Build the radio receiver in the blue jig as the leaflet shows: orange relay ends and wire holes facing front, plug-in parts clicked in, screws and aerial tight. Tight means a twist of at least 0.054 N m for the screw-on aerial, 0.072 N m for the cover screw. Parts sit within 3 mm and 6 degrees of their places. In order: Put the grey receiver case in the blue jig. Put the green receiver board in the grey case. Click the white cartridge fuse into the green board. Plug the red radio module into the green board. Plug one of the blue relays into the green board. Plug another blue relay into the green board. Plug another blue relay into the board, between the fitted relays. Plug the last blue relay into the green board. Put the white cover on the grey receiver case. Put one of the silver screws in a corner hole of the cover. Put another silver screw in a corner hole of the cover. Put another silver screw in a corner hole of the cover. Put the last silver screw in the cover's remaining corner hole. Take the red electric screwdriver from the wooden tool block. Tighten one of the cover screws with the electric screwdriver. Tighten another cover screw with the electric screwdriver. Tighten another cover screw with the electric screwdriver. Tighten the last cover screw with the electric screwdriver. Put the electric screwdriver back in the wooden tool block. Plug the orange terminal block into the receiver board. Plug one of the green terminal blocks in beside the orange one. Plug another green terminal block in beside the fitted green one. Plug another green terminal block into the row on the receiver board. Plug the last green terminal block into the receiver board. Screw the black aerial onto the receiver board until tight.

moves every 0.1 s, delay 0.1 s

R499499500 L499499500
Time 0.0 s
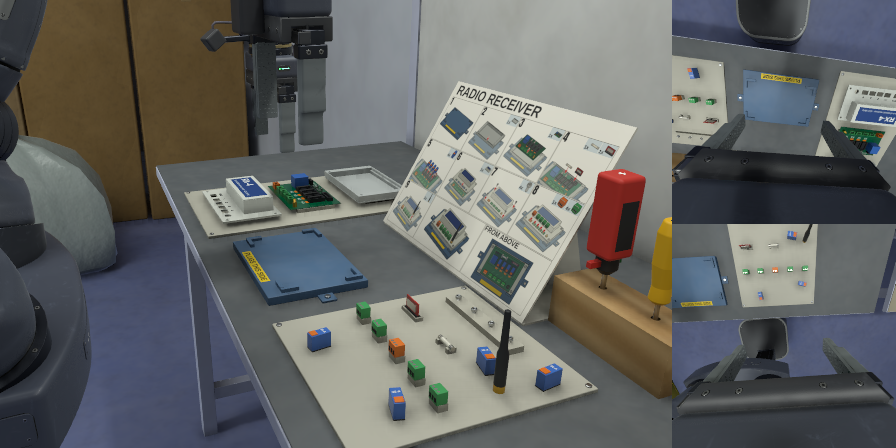C522 R490535394500600500542500409110e430471343 L477561482500600500458500591110e403476486

B504502499
B514509498
B526517496
B537524494
B546529492
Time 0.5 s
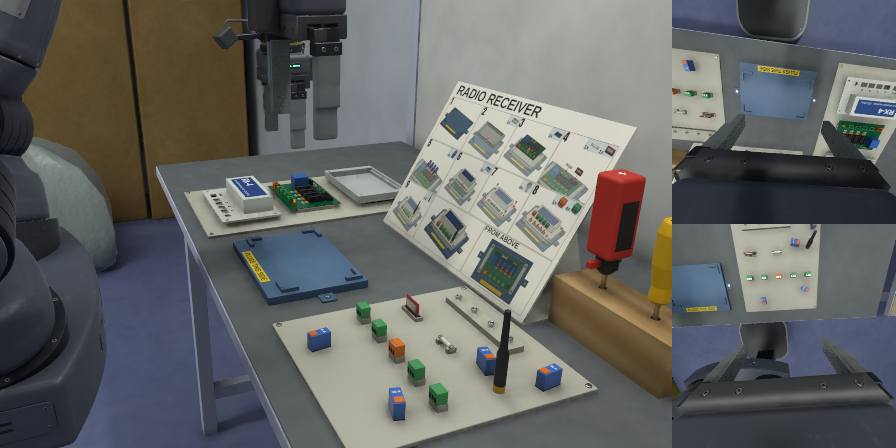C522 R496535402500600500541500409110e436471352 L484561490500600500459500591110e410476495

B549531491
B545529492
B540526493
B530519495
B517511497
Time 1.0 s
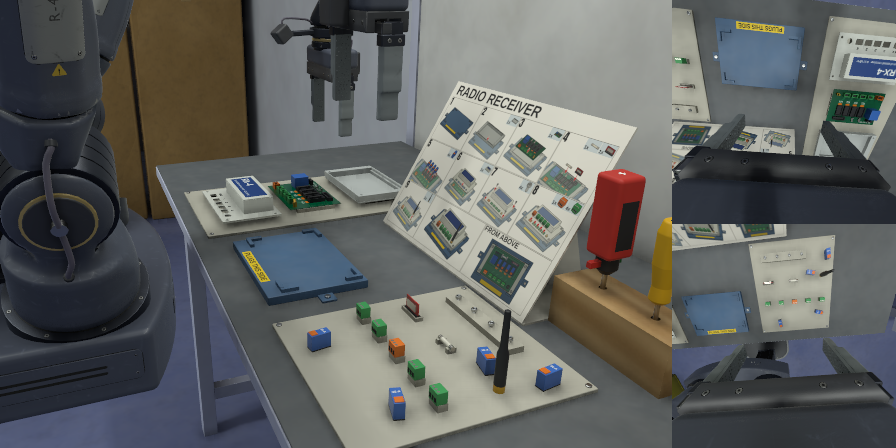C522 R509535421500600500538500408110e447471370 L499561509500600500461500592110e424476513

hold
hold
hold
hold
hold
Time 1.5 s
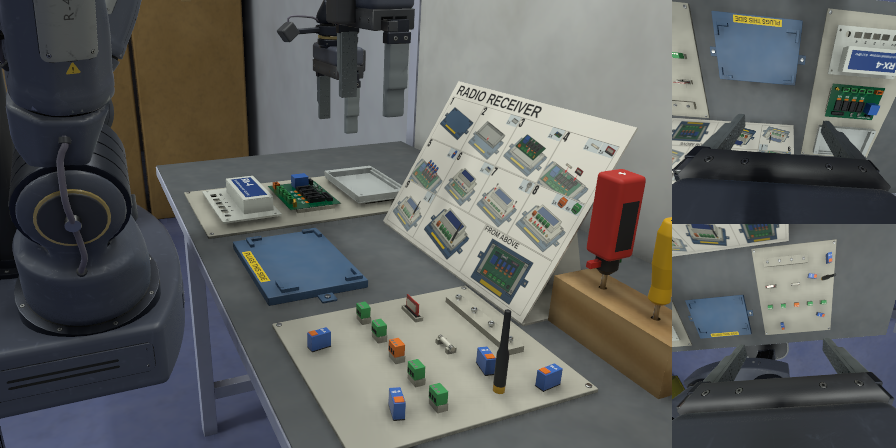C522 R511535422500600500538500407110e449471374 L501561510500600500462500592110e427476517

hold
hold
R505513499500500500460 L504507511500500500460
R512529498500500500460 L511515523500500500460
R520544498500500500460 L517523534500500500460
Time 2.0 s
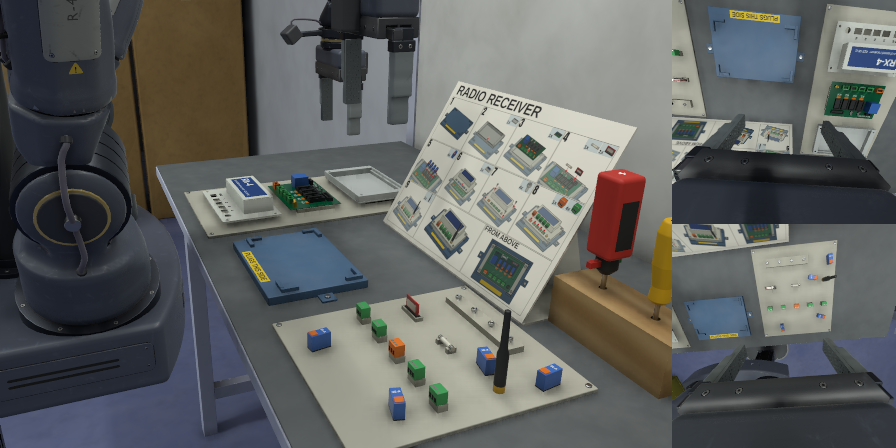C522 R513541422500600500538500407110e452471375 L504564516500600500461500592110e430478519

R523550497 L520526539
R524554497500500499460 L521529543500500499460
R524554497500500499460 L521529544500500499460
R524554496 L520529544500500500472
R524555496 L521529543
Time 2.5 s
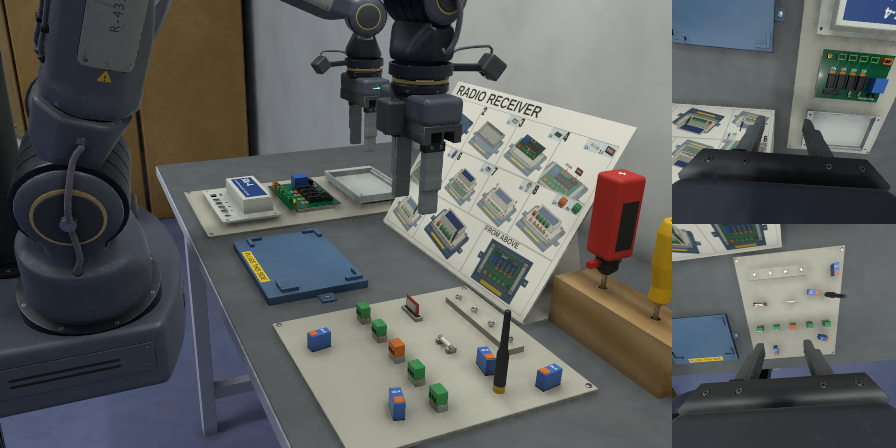C522 R527569421499600500538500408044e469476380 L515579538499600499462500592041e443490527

R525557496 L521531543
R523555497 L520530541501500499500
R517545498 L515527532
R511535498 L510524522
R505530499 L505525511
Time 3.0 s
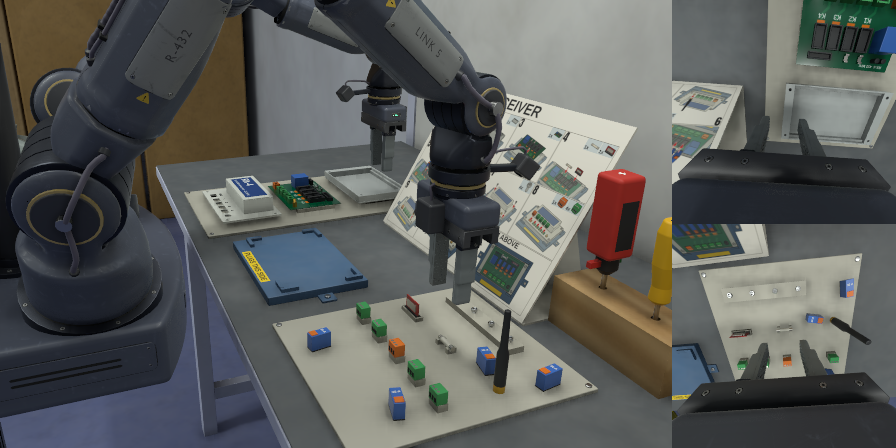C522 R537594419499600500538500408044e485485384 L524593556499600500462500592041e453504533

R501528500 L502525503
R500517500 L499517500
hold
R499499500
hold
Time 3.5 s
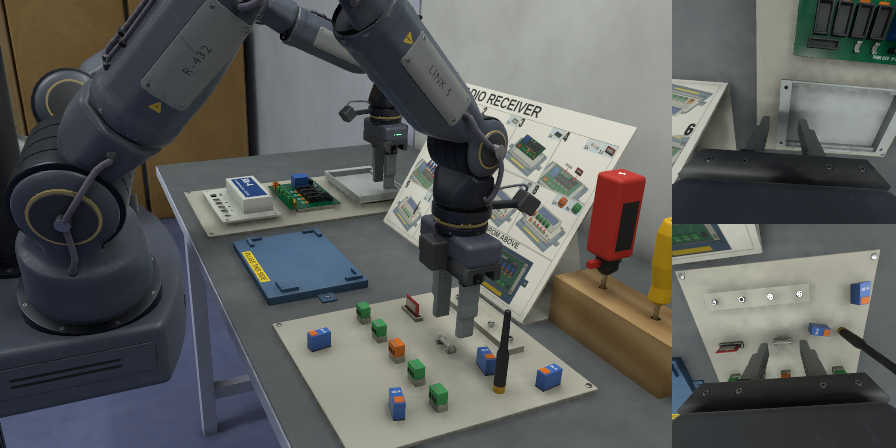C522 R538604419500600500538500407044e492490386 L524602557500600500462500592041e456511535

hold
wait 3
R499498500
L498499499
hold
hold
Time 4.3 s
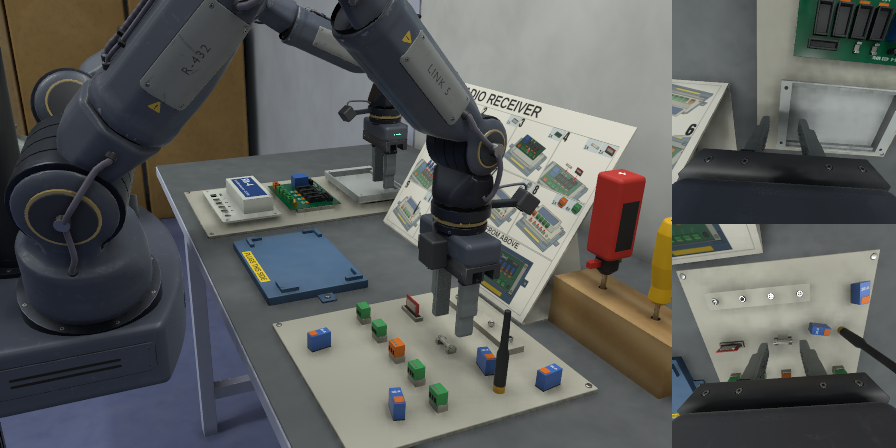C522 R538603419500600500538500408044e492490386 L524602557500600500462500592041e456510535

hold
L500506500
L500514500
L500517500
L499514500
L499508499
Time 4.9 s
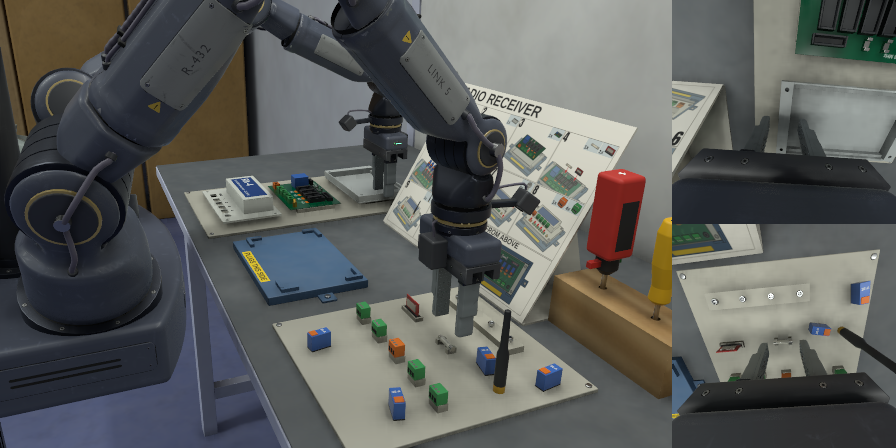C522 R538603419500600500538500408044e492490386 L525607557500600500462500592041e457513536

R498499499
hold
L499499500500500500460
hold
hold
hold
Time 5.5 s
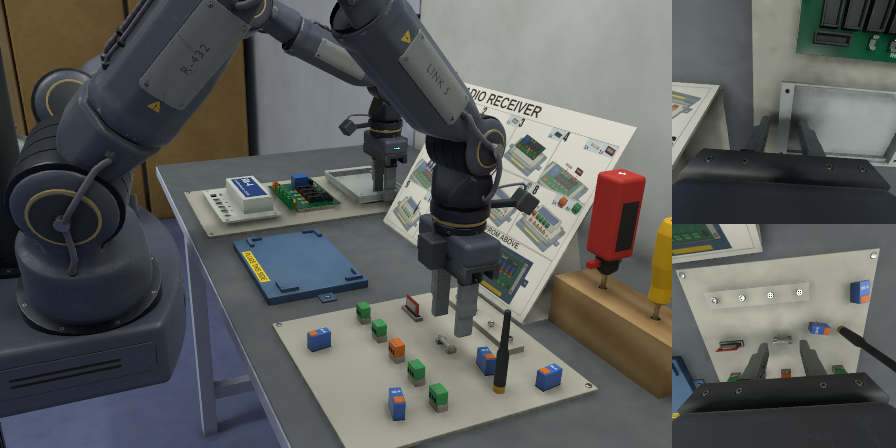C522 R538603419500600500538500408044e491490386 L525609557500600500462500592036e458514536

hold
hold
hold
hold
L499496500
L499481500
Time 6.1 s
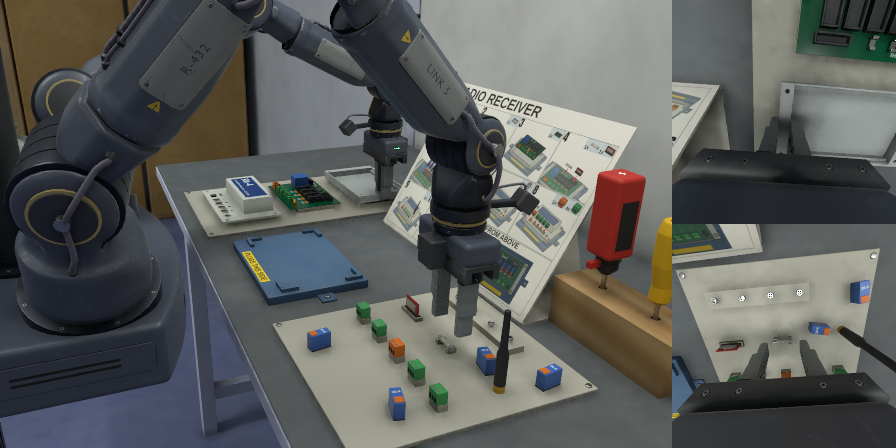C522 R538603419500600500538500408044e491490386 L525609557500600500462500592015e458514536

L499466500
R499499500 L499471500
hold
L499499500
hold
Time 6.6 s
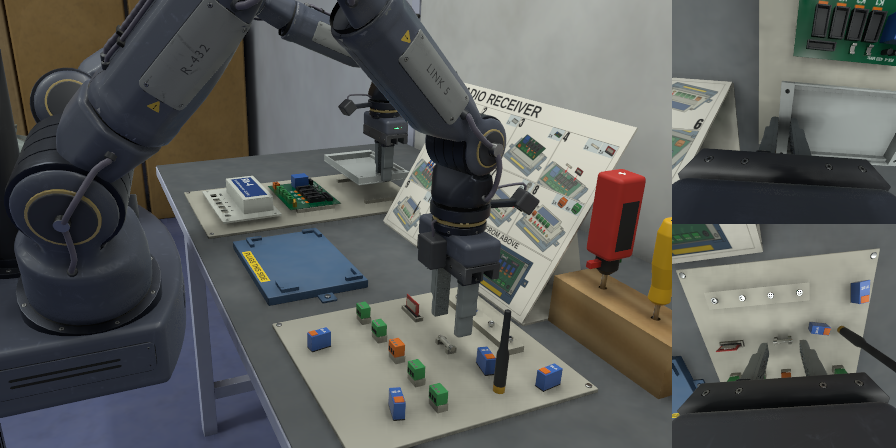C522 R538603419500600500538500408044e492490386 L525599557500600500462500592015e456510535

hold
hold
L487494494
L474490486
L466490473
L464495460
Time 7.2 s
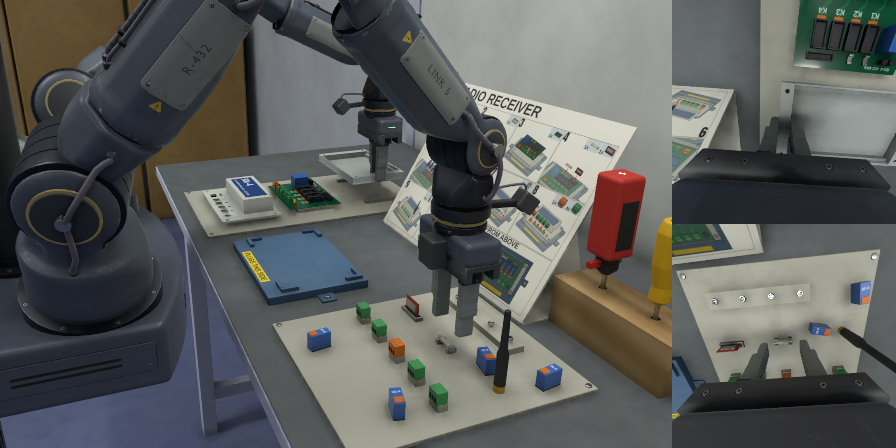C522 R538603419500600500538500408044e491490386 L520598555500600500462500592015e452504534

L471498450
L478498443
L484498439
L486498439
L487498439
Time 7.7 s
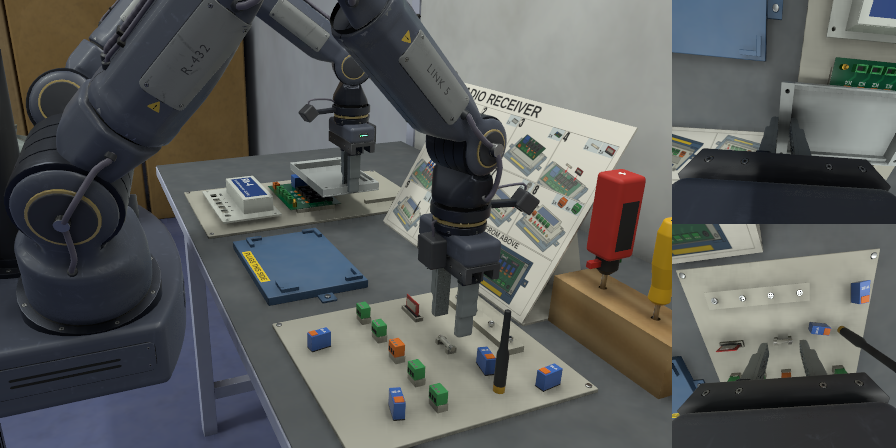C522 R538603419500600500538500407044e492490386 L507596528500600500461500592015e444490525

L488498440
L488498441
L488499441500501500500
L488499441
L488498439e504497472
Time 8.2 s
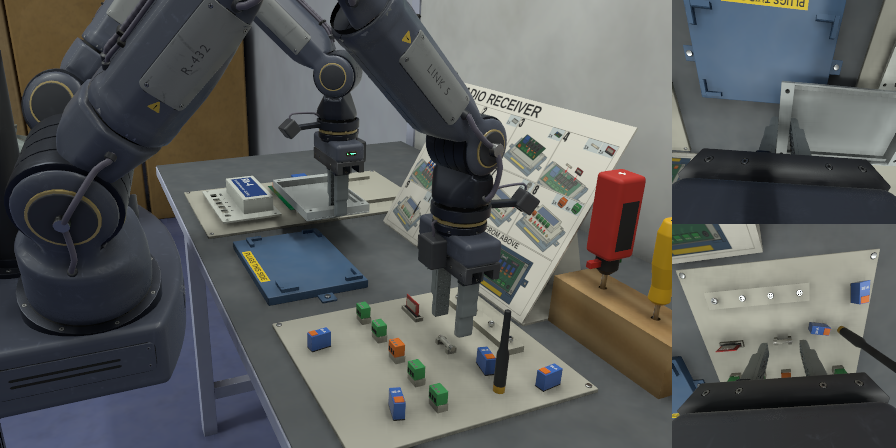C522 R538603419500600500538500408044e492490386 L501596497500600500462500592015e445484510

L488499439
L489501443
L490505454
L492510466
L495518483
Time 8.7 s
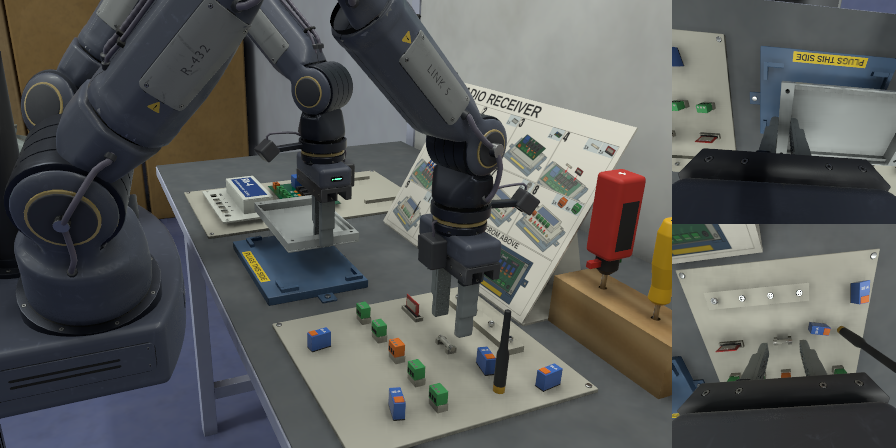C522 R538603419500600500538500408044e492490386 L495598465500600500462500593015e448484492

L498523495
L499516500
L499506501
L499499501
hold
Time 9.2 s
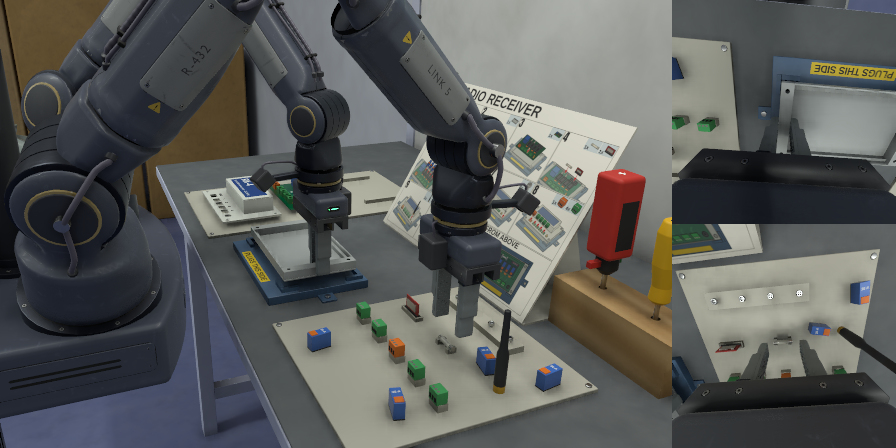C522 R538603419500600500538500408044e492490386 L495605462500600500462500593015e452487490

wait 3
L499499501
hold
hold
L499501501
L499504501501499500500
L499507501
L499509501
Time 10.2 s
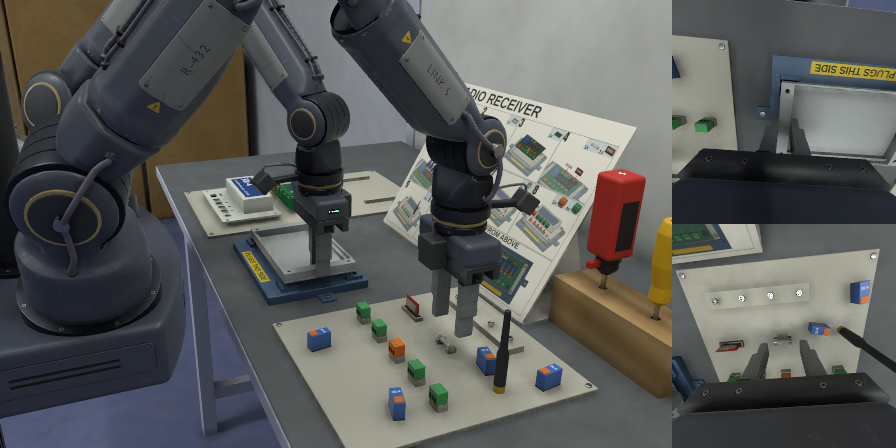C522 R538603419500600500538500408044e492490386 L495607462500600500461500592015e452488489

L499506501
hold
hold
hold
hold
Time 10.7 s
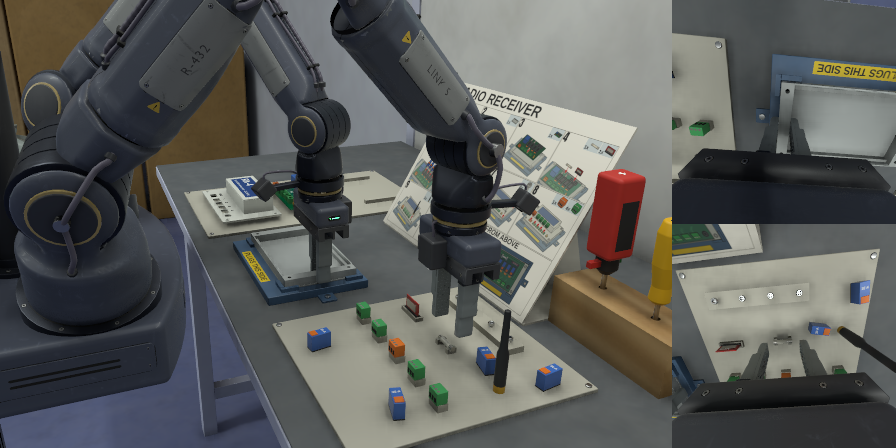C522 R538603419500600500538500408044e492490386 L495609462500600500461500592015e454489489

L499501501500500500515
hold
hold
hold
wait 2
L498492500
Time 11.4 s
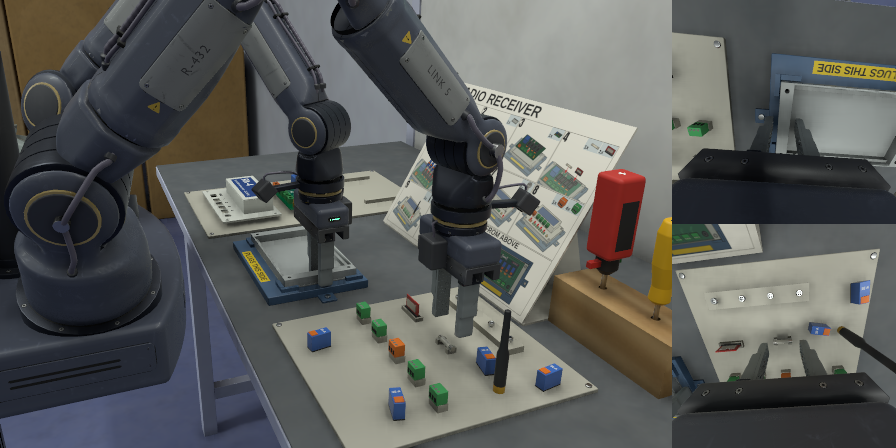C522 R538603419500600500538500408044e492490386 L495609462500600500461500592030e454489489

L499479500
L497470512500500499514
L495467533
L492474552
L492485563
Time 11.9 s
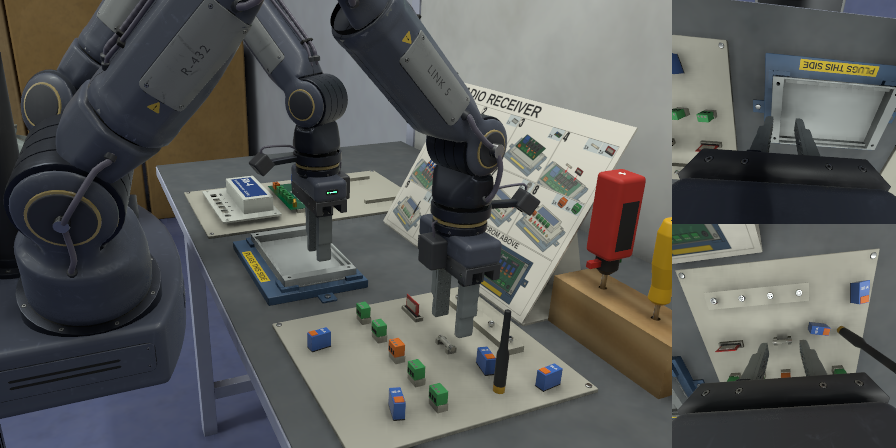C522 R538603419500600500538500408044e492490386 L494599468501600500461500592030e447483495

L491494564
L491496565
L491496566
L491496567
L491496566
